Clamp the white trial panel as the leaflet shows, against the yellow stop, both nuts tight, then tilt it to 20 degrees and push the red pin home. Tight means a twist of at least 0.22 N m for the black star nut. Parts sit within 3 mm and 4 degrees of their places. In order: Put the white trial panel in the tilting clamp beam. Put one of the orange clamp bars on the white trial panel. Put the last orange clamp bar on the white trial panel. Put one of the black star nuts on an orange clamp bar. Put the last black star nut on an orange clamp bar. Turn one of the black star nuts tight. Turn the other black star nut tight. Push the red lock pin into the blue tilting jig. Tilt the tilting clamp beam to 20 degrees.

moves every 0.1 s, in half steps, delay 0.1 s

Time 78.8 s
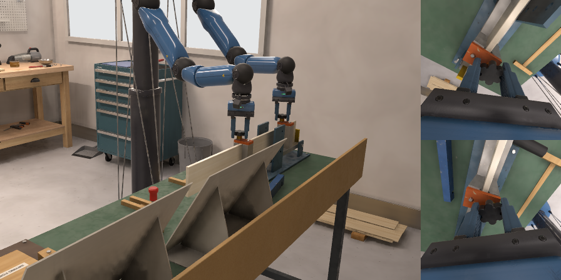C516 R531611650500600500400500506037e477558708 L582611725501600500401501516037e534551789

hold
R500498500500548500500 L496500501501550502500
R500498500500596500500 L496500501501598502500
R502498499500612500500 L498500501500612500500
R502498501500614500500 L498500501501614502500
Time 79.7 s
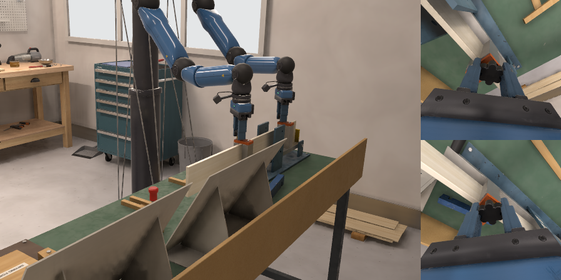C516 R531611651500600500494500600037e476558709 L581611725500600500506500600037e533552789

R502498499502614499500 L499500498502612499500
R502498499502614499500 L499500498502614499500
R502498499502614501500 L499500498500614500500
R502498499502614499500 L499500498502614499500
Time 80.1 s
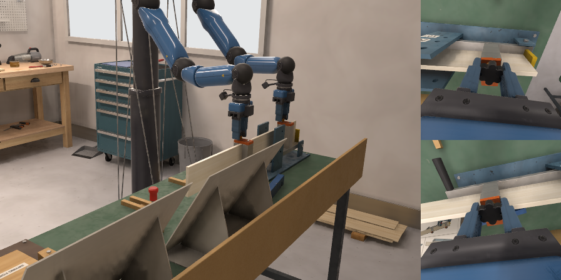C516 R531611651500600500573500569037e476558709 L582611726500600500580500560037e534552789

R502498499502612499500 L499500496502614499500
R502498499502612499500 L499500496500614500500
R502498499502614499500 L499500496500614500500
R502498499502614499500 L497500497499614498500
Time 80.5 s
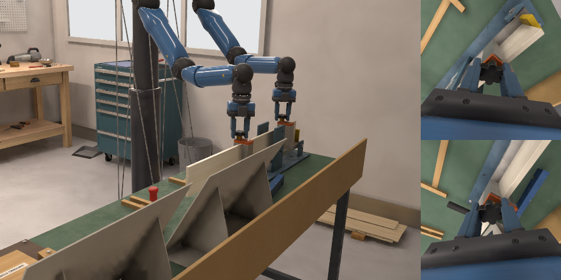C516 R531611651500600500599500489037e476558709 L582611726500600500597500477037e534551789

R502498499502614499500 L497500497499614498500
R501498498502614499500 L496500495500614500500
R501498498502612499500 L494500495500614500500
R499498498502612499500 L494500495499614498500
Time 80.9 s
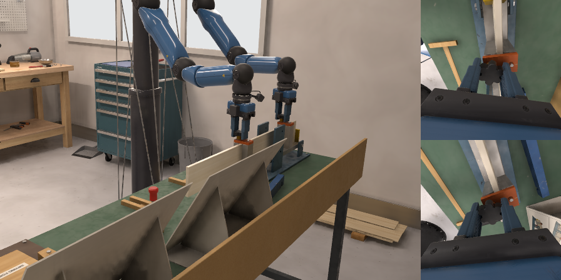C516 R531611651500600500555500417037e477558709 L582611725500600500545500411037e534551789

R499498498502614499500 L495500497500614500500
R500498500502614499500 L493500498500614500500
R500498500500614500500 L493500498500614500500
R500498500500606500515 L494500500500606500515
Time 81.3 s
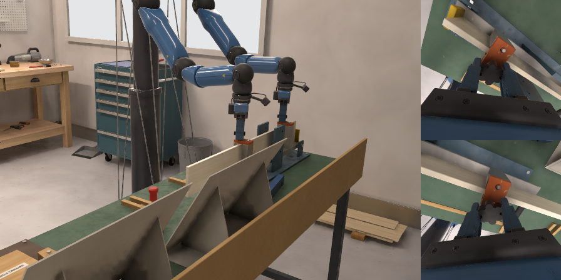C516 R531611651500600500472500404037e477558709 L582611725500600500461500408037e534551789

R500498500500566500500 L494500500500566500500
hold
hold
R498500501502500499500
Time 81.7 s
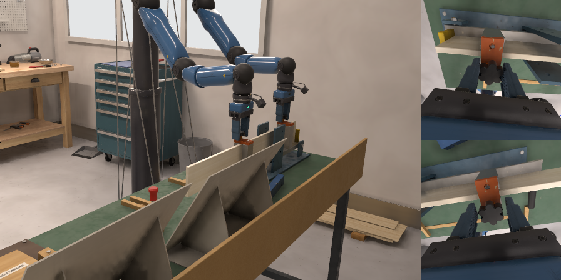C516 R532611650500600500445500416052e477557708 L582612725500600500436500423052e534551789

hold
R498500501500492500500 L500498500500492500500
R500500500498454501500 L502498499500454500500
R500500500500412500500 L502500499498412501500
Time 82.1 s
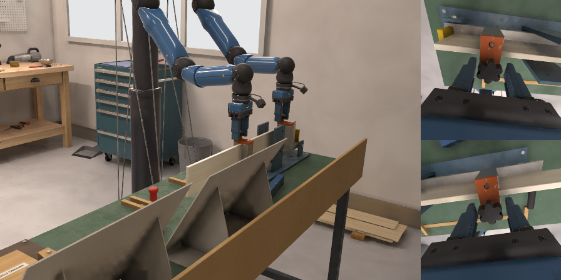C516 R531611650500600500458500409052e477557708 L581611725500600500449500414052e534551789

R501498502500394500500 L501500502500394500500
R498498501499392498500 L499500502500392500500
R498500501499392498500 L498498501500392500500
R498500501500390500500 L498498501500392500500
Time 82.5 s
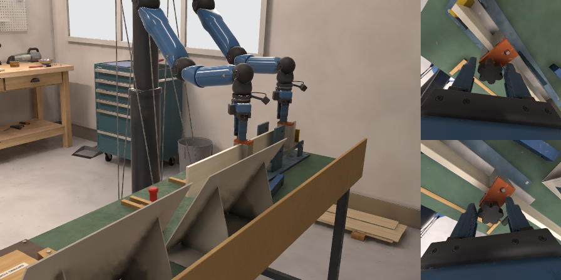C516 R531611650500600500539500408052e476558709 L581611725500600500528500404052e534551789

R500498500500390500500 L500498500500392500500
R500498500500392500500 L500500500500390500500
R500500500500392500500 L500500500500390500500
R501500502500390500500 L500500500500392500500
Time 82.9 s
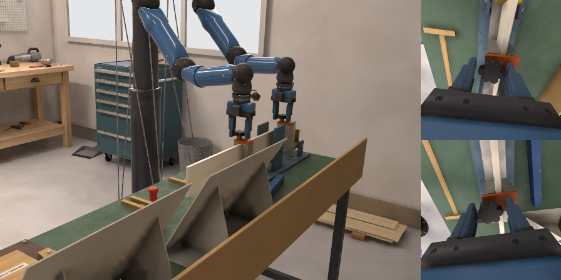C516 R531611650500600500594500467052e477557708 L581611725500600500590500457052e534551789

R501500502500392500500 L500500500500392500500
R498500501500392500500 L500498500500392500500
R498498501500392500500 L498498501500392500500
R500498500500392500500 L498498501500392500500
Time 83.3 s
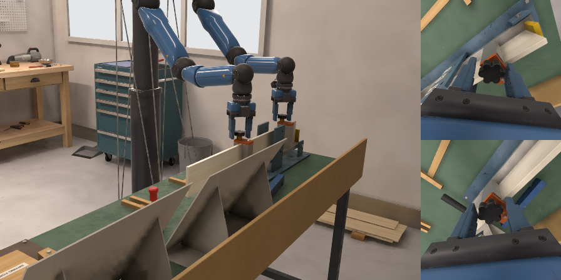C516 R531611650500600500592500539052e477557708 L582611725500600500596500528052e534551789

R500500500499390498500 L500500500500390500500
R500500500499390498500 L500500500500390500500
R498500501500392500500 L501500502500392500500
R500498500500392500500 L501498502500392500500
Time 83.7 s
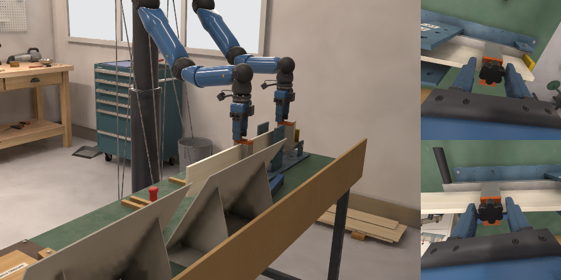C516 R531611650500600500523500597052e477558708 L581611725500600500534500594052e534551789

R500498500500392500500 L500498500500392500500
R498498501500398500476 L500500500500398500476
R498500501500438500500 L498500501500436500500
R500500500500480500500
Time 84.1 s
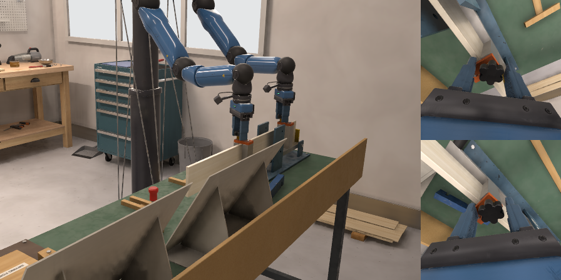C516 R531611650500600501456499590052e477557708 L582611725500600500466500594052e534551789

hold
hold
R502498499498500499500
hold
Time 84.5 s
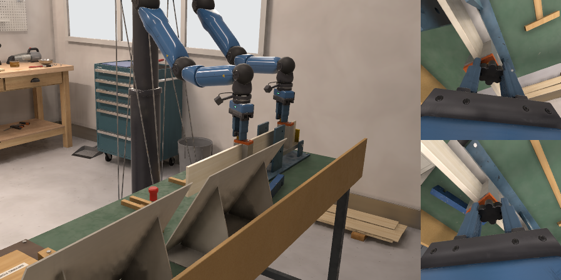C516 R531611651500600501455499589037e477557708 L581611725500600501465499594037e534551789

hold
R500498500498546501500 L500500500498546501500
R500498500498594501500 L500500500498592501500
R500498500498608501500 L500500500498608501500
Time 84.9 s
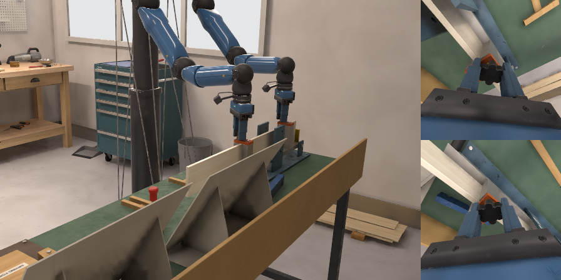C516 R531611651500600501478499598037e477557708 L581611725500600501489499599037e534551789

R500498500498608501500 L499500498498610501500
R500498500500610500500 L499500498498610501500
R500498500501610502500 L499500498498610501500
R500498500501608502500 L499500496500610500500
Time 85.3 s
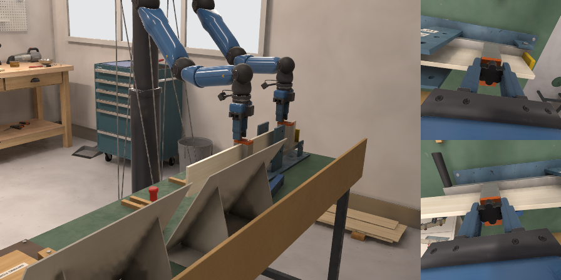C516 R531612651501600500566499575037e476558708 L581611726500600500574499567037e533552789

R500498500501608502500 L499500496500608500500
R500498500501608502500 L499500496501608502500
R500498500501610502500 L499500496501610502500
R500498500502610501500 L496500495500610500500
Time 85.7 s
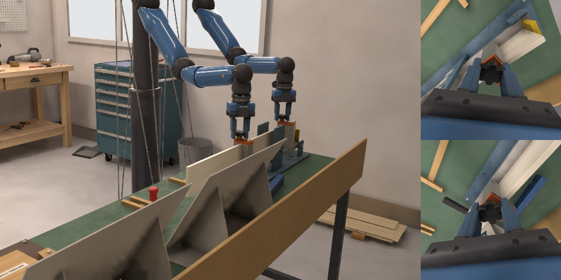C516 R531612650501600500599499512037e476558709 L582611726500600500600500501037e534552789

R502498499502608501500 L496500495500610500500
R502498501502608501500 L496500495501610502500
R502498499502608501500 L494500495501610502500
R502498499502610501500 L494500495500610500500
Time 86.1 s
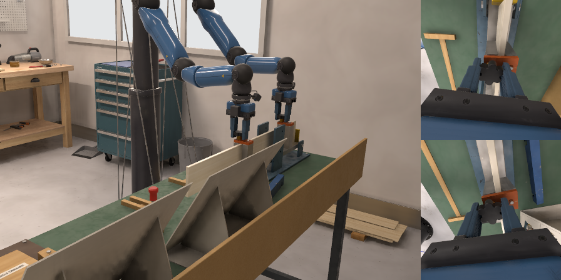C516 R531612650500600499568499427037e476558709 L582611725500600500560500420037e534551789

R502498499502610501500 L494500495500610500500
R502498499502608499500 L493500498502610499500
R502498499502608499500 L493500498502610499500
R502498499502610499500 L493500498502610499500
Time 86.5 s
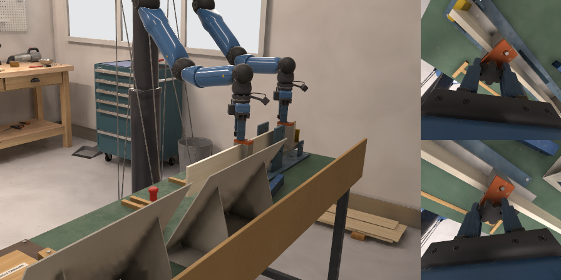C516 R531612651500600499491499400037e476558709 L582611725500600500480500402037e534551789

R502498499502602499515 L494500500502602499515
R502498499502562499500 L494500500502562499500
L494500500502522499500
hold
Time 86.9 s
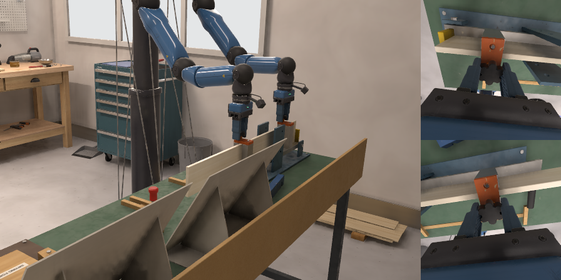C516 R531611650500600499445499416047e477558709 L582612725500600500436500423047e534551789

R500500500502500499500
R498500501
R498500501502492499500 L501498502500492500500
R499500502500454500500 L501498502500454500500
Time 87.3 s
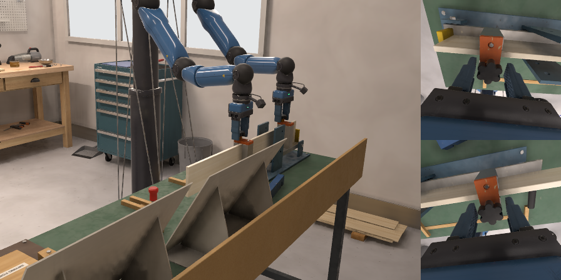C516 R531612650500600500447500415052e477557708 L581611725500600500438500422052e534551789

R501500502500412500500 L501500502500412500500
R500500500500394500500 L500500500500394500500
R500498500499392498500 L500498500500392500500
R498498501499392498500 L500498500500392500500
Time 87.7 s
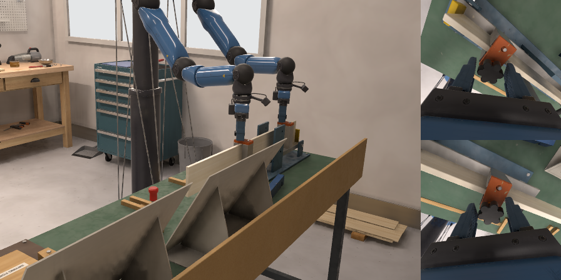C516 R532611650500600500518500402052e477558708 L582611725500600500507500400052e534551789

R498500501500390500500 L498500501500390500500
R500500500500390500500 L498500501500390500500
R500498500500390500500 L500500500500392500500
R498498501500392500500 L501500502500392500500
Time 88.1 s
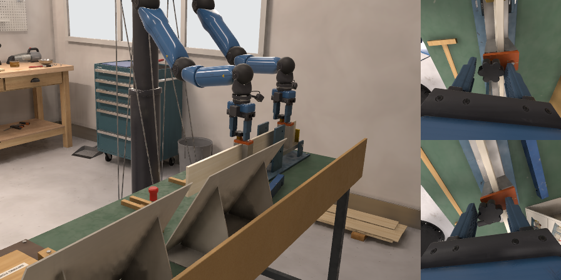C516 R531612650500600500586500449052e477558708 L581611725500600500579500439052e534551789

R500500500500392500500 L501500502500392500500
R501500502500392500500 L500500500500390500500
R501498502500392500500 L500500500500390500500
R500500500500392500500 L500498500500392500500
